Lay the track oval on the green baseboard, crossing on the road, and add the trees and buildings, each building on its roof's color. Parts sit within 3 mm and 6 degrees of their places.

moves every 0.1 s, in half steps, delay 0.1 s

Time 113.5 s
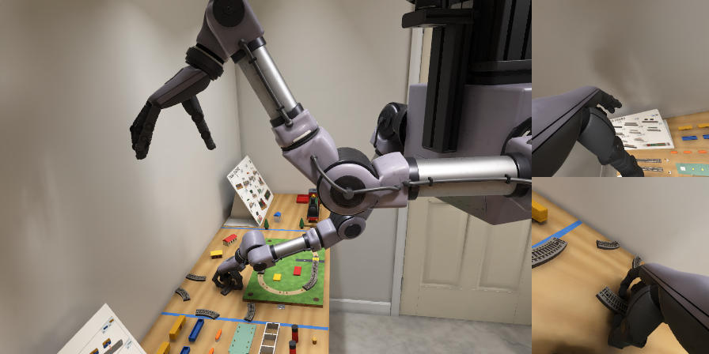C518 R456689506499600500408499539020t515522608i523570610m505543574r489540566l473537559e559620491 L459533394500600500597500524096t515512623i526395624m505394625r484394622l460398603e531548379

R502506500t500510500i499490500
R502504500t500504500i500499500
Rt501499499i500499499m500500499r500500499l500500499
Rt501500499i500498498m500500497r500500497l500500498
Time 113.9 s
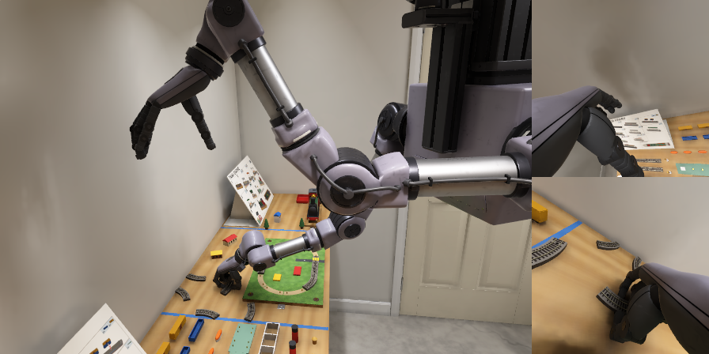C518 R456689506499600500408499539010t515529608i522564610m505543574r489540566l473537559e558620491 L459533394500600500597500524096t515512623i526395624m505394625r484394622l460398603e531548379

Ri500496499l500500497
Rt500502500m500500497r500500497
Rt500503500i500496500m500500497r500500497l500500498
Rm500500497l500500498
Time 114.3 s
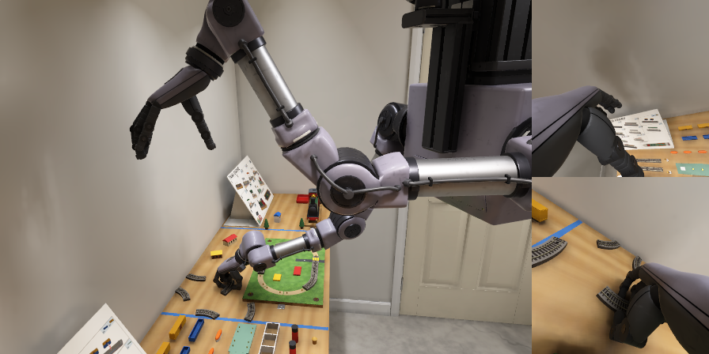C518 R456690506499600500408499539011t516528607i522563609m505543571r489540562l473537556e558620491 L459533394500600500597500524096t515512623i526395624m505394625r484394622l460398603e531548379

Rt500504500m500500497r500500497l500500498
Rm500500497r500501498l500501498
hold
R502500500i500496498m500501498r500501499
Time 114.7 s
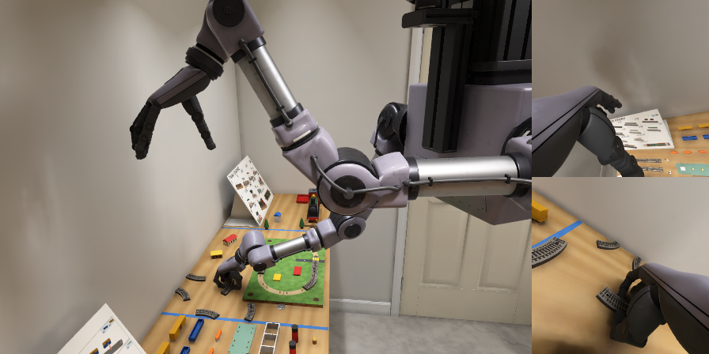C518 R456689506499600500408499539010t515528608i522563609m505544567r489540559l473538554e559620491 L459533394500600500597500524096t515512623i526395624m505394625r484394622l460398603e531548379

R502494500
R502484500t501504499m500501498r500501499l500501499
R513474497500508500500
R537470492500520500500
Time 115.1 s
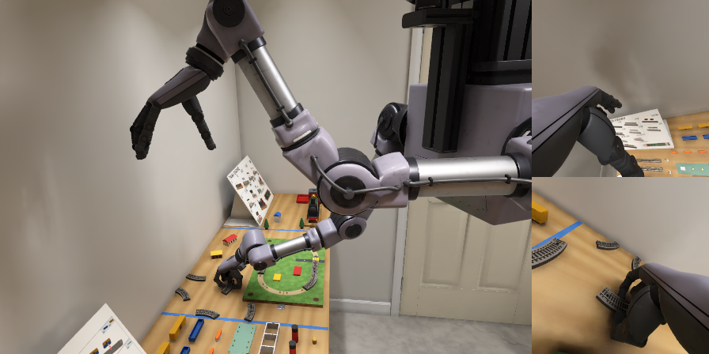C518 R457688506499600500408499539011t515528608i522563609m505545565r488541558l473539553e559621492 L459533394500600500597500524096t515512623i526395624m505394625r484394622l460398603e531548379

R563474484500534500500
R583480480500544500500
R594486477500552500500
R598490478500554500500
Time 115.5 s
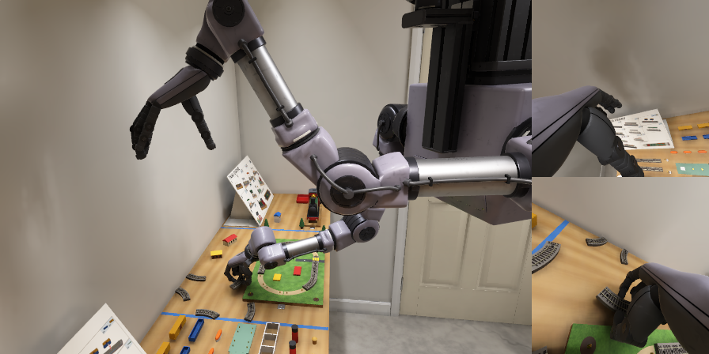C518 R469682503499600500419499559011t515528608i522563609m505545564r488542557l472539552e571624491 L459533394500600500597500524096t515512623i526395624m505394625r484394622l460398603e531548379

R596492477500552500500
R600496476500554498500
R598500476500554498500
R596500477502554499500
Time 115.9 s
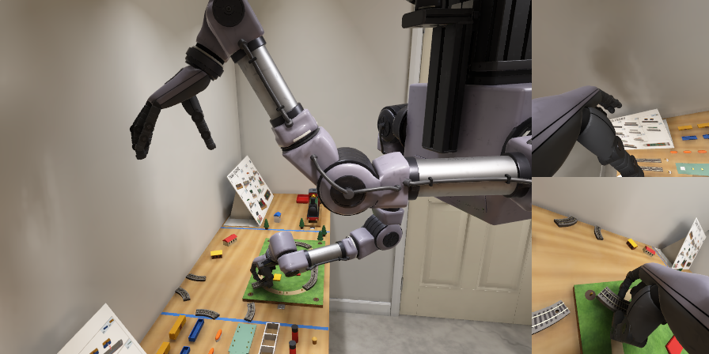C518 R491681498499600500449499586011t515528608i522563609m505545564r488542557l472539552e586627483 L459533394500600500597500524096t515512623i526395624m505394625r484394622l460398603e531548379

R591502478500550498500
R578506481500542498500
R560510487500534498500
R541512491500522498500
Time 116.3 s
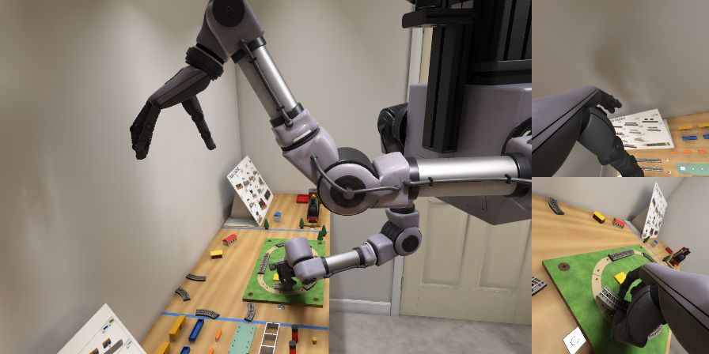C518 R510681494499600501482499598011t515528608i522563609m505545564r488542557l472539552e596628475 L459533394500600500597500524096t515512623i526395624m505394625r484394622l460398603e531548379

R522510495500512500500
R509506496500506500500
hold
hold
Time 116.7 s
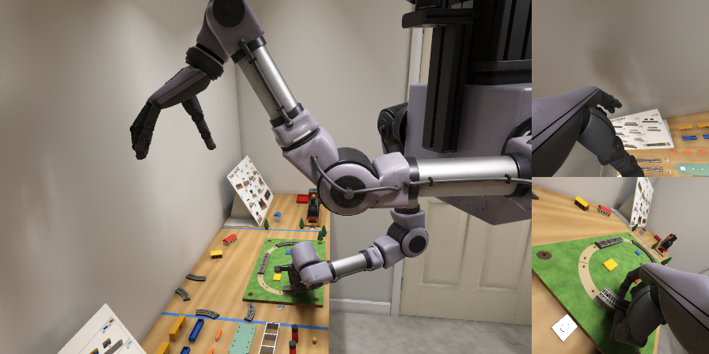C518 R516683492499600501494499600011t515528608i522563609m505545564r488542557l472539552e599627472 L459533394500600500597500524096t515512623i526395624m505394625r484394622l460398603e531548379

hold
R498502500499498498500
R498504500494496499500
R500508500
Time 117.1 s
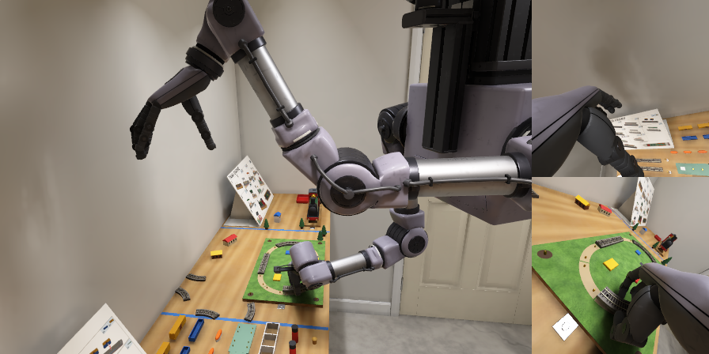C518 R515683492500600500493500600011t515528608i522563609m505545564r488542557l472539552e599627472 L459533394500600500597500524096t515512623i526395624m505394625r484394622l460398603e531548379

R502510500
R500508500
R502506500
R502510500
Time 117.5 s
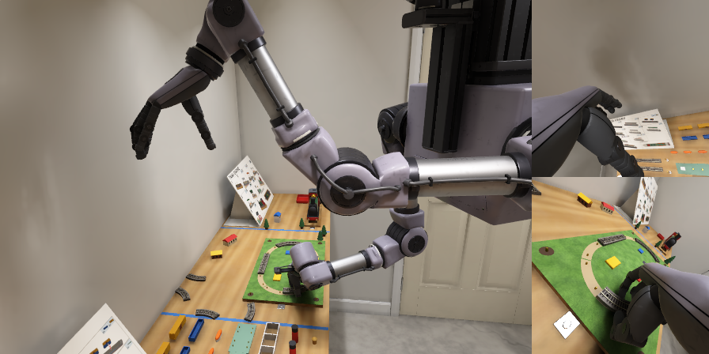C518 R515685492500600499492501600011t515528608i522563609m505545564r488542557l472539552e599627473 L459533394500600500597500524096t515512623i526395624m505394625r484394622l460398603e531548379

R502512500
R500508500
hold
R500502500
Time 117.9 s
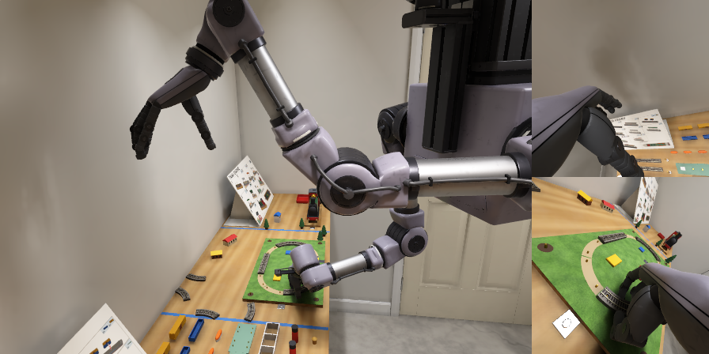C518 R516687492500600499492501600010t515528608i522563609m505545564r488542557l472539552e599627473 L459533394500600500597500524096t515512623i526395624m505394625r484394622l460398603e531548379

hold
Rt501503499i500497500
R500500500t500501500i500499500
Rt500499500i500501500
R500500500
Rt500499500i500501500
Rt500499500i500501500
Rt500496501i500503500
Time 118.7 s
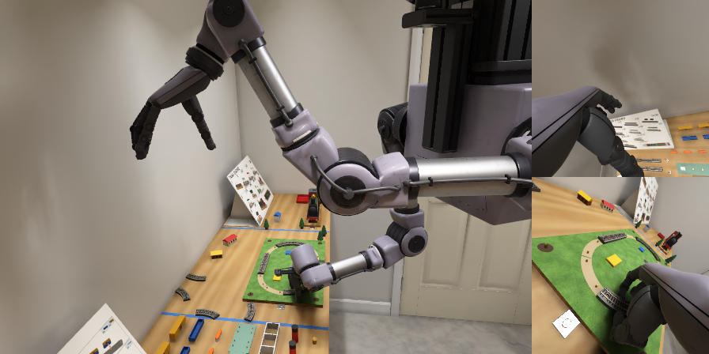C518 R516687492500600499492501600013t515527608i522564609m505545564r488542557l472539552e599627473 L459533394500600500597500524096t515512623i526395624m505394625r484394622l460398603e531548379

Rt501494500i501507500m500499503r500499502l500499502
R500498500m500499506r500499505l500499504
R500488500i500503500m500499507r500499506l500499505
R496478499t500501500m500500506r500499505l500499504
